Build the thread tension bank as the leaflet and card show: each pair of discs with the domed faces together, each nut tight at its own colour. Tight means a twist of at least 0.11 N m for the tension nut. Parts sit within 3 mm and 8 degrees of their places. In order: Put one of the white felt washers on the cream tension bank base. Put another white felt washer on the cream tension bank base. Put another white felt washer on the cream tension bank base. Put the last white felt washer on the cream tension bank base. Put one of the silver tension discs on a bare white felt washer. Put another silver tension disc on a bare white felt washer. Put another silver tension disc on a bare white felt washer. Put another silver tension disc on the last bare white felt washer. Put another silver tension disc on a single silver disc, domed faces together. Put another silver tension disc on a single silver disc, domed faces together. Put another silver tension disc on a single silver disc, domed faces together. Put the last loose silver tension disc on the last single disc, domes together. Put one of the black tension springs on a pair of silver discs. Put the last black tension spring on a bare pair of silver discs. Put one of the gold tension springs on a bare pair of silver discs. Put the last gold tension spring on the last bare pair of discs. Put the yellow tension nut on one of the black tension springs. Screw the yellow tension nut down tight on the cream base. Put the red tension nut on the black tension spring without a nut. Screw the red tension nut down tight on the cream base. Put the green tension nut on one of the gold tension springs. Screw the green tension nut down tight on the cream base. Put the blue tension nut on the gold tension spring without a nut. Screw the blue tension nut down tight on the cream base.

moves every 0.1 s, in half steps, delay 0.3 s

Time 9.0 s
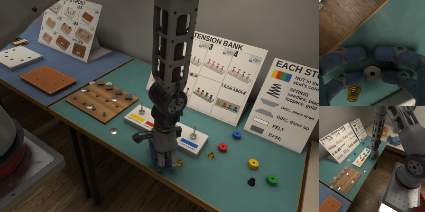C538 R509644363500600500469500595006t518487630i518509630m482520630r482481630e498487358

Rt500503500
Rt500503500
Rt500503500
R500494500t500503500
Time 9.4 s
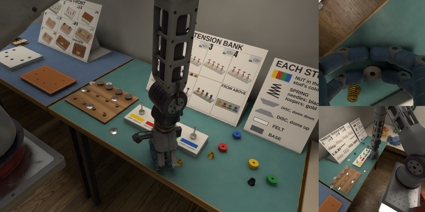C538 R509644362500600500469500595000t518491630i518505630m482520630r482481630e498487358

R500486500t500503500
R500470500t500504500
R498454504500502500500t500500499i500497499m500498500r500502500
R492436513500510500500t500502497i500493496m500494498r500506498
R489428527500520500500t500503499i500498499m500498500r500503500
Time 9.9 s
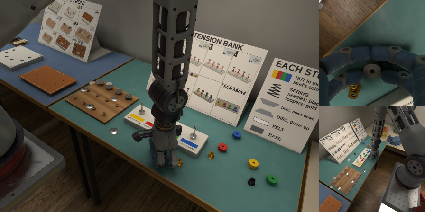C538 R509639363500600500469500595000t518493632i518506631m482520630r482480630e496485358

R480430548500528500500m500496501r500504501
R470440569500534502500m500496501r500504501
R464456582500538502500
R461472590500538500500m500495500r500505500
